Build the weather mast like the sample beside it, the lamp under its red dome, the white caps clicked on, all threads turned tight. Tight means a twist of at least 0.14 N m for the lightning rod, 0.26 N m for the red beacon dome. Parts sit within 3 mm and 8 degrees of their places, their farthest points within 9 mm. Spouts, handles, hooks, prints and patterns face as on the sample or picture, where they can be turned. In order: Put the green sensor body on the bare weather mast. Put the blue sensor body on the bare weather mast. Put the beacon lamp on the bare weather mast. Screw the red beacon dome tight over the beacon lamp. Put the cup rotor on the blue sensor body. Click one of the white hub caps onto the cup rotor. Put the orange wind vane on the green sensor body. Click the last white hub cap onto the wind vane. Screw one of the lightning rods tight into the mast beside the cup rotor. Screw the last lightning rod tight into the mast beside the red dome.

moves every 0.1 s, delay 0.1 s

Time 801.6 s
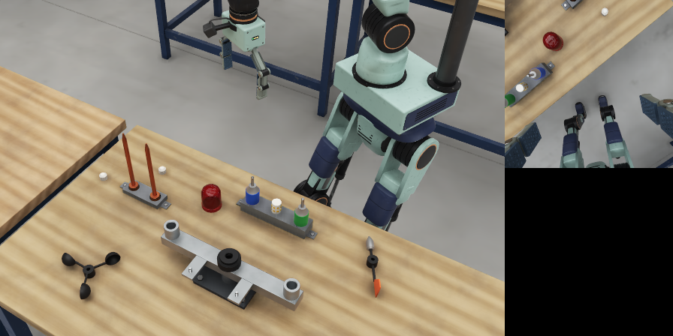C545 R496725542500600500443500582138e571620574

hold
B502498502
B506495507
B512489513
B518484520
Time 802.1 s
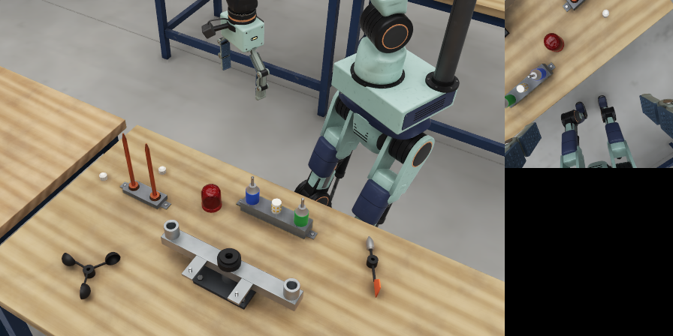C545 R493725541500600500441500581138e568620574

B524479526
B529475532
B532472536
B535469539
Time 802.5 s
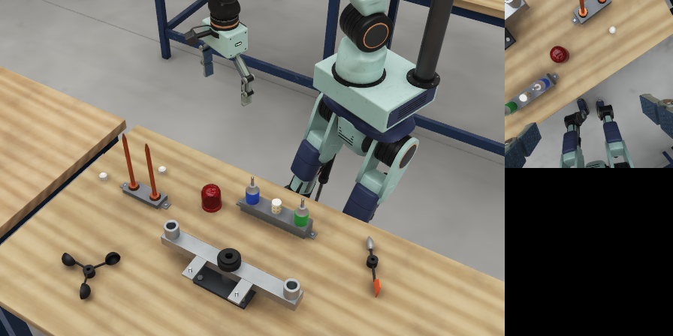C545 R482725533500600500434500575138e553620573

B538467542
B540466544
B540466544
B540466544
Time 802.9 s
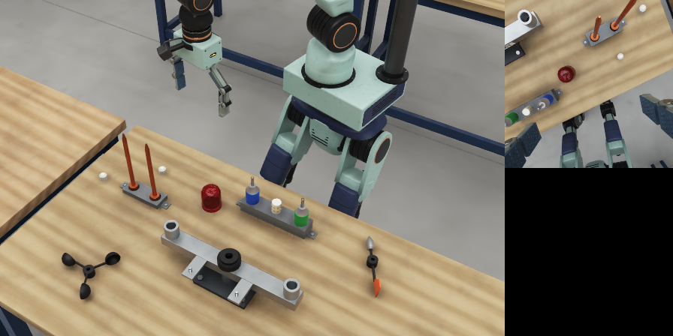C545 R467725520500600500425500566138e533620570

B538467541
B535470538
B531473535
B526477530
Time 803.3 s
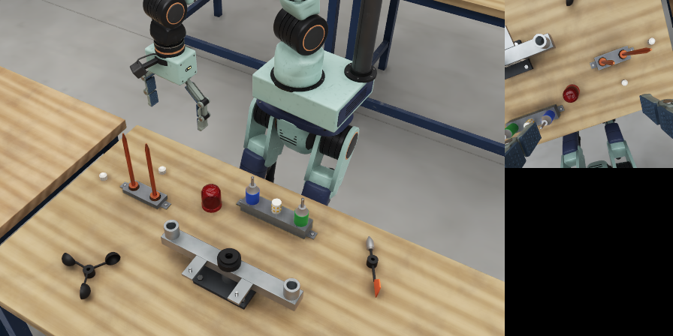C545 R455725507500600500417500556138e514620564

B522480525
B517485518
B511491512
B505496506
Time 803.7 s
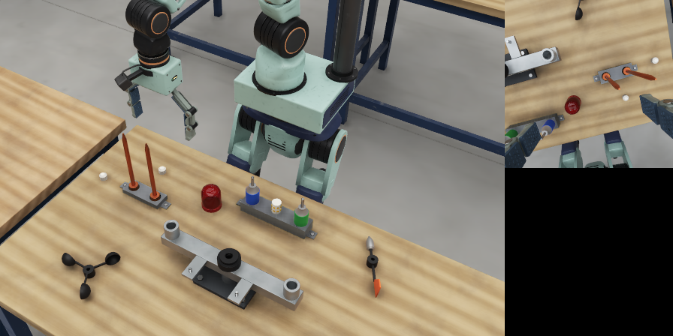C545 R449725500500600500414500551138e505620560

hold
hold
hold
hold
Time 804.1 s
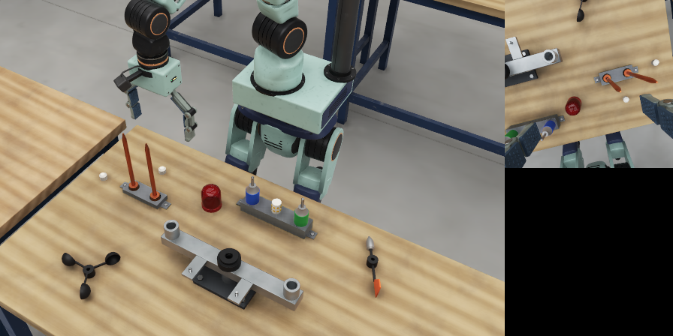C545 R450725500500600500414500551138e505620560

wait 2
Re503500497
hold
Re505500495
hold
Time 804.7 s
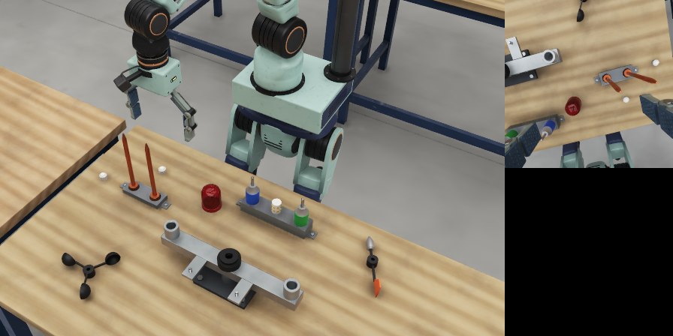C545 R450725500500600500414500551138e507620559

Re505500495
hold
Re505501495
R500501500
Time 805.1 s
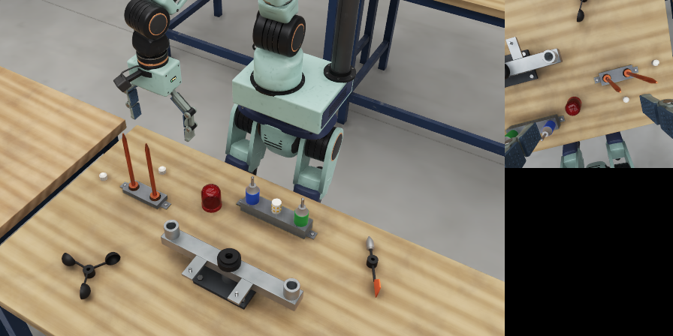C545 R450725500500600500414500551138e508620557

R501501499500500499500e505501494
Re506500493
Re507500494
R504500499499499500500
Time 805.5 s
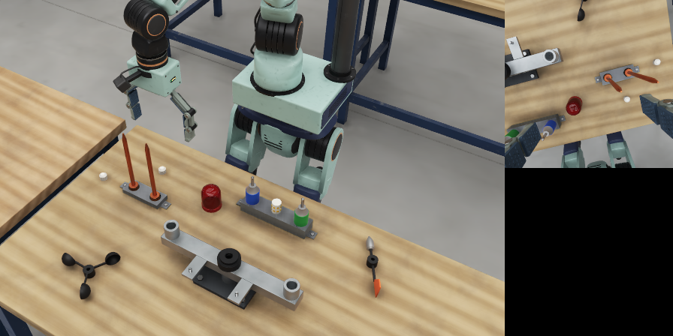C545 R450725500500600500414500551138e510621555

R509499499498496499500
R520498497497493497500
R530498494495490496500
R537498492493487495500
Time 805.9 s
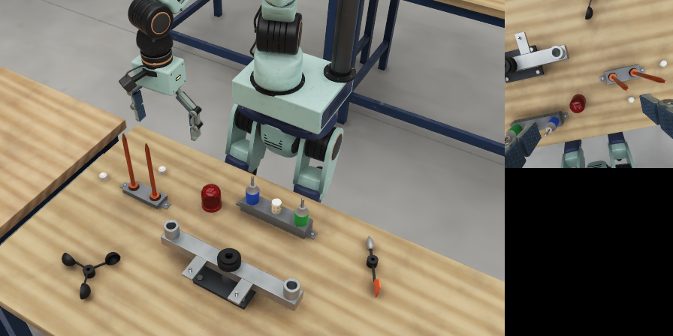C545 R456724498503600496410505544138e512619560

R541497493492486494500
R543497492491485495500
R543497492491485495500
R543497492491485495500
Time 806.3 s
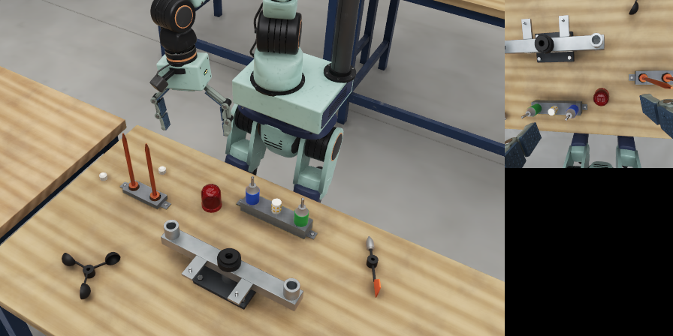C545 R474723495512598485404515522138e515618570

R543497491490486496500
R543497492489486496500e499501524
R543497492489486496500
R543497492489486497500
